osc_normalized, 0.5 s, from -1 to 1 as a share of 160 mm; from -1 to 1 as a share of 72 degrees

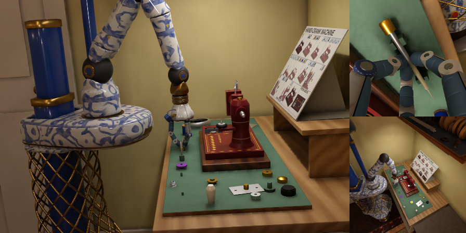R 350 74 33, 0 0 -100, -79 61 0, 3, tips 0 -9 145, 11 6 147, -6 1 145. Base. Camera 952 -1275 482, -41 88 -23, 91 41 -7

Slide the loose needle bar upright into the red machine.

[0.014, 0.010, 0.165, -0.035, -0.025, 0.007, 1.00, 0.000, 0.000, 0.000, 0.000, 0.000, 0.000, -0.002, 0.008, 0.004, 0.000, 0.000, 0.000]
